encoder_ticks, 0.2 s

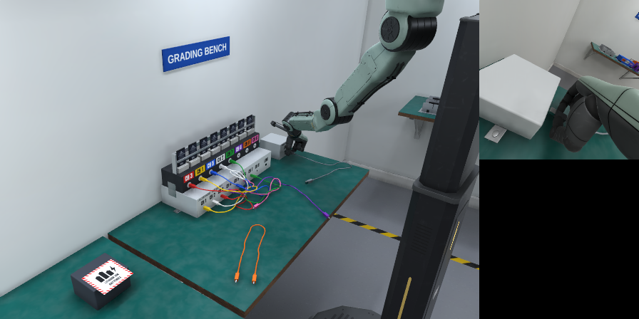R joints 26 33 37 -37 -50 84, 647 -364 23, 17 2 -99, 4 -100 -2, 2, tips 23 39 129, 25 67 131, 8 54 76, -14 52 68. Torso joints 803. Base. Camera -301 1133 860, 58 -68 -45, -75 -66 2
2345,2425,2469,1633,1482,3001,2,23,39,129,25,67,131,8,54,76,-14,52,68,803,0,0,2048

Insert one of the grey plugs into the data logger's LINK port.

2344,2427,2465,1632,1483,3002,0,24,46,126,26,61,128,8,54,76,-14,51,67,803,0,0,2048
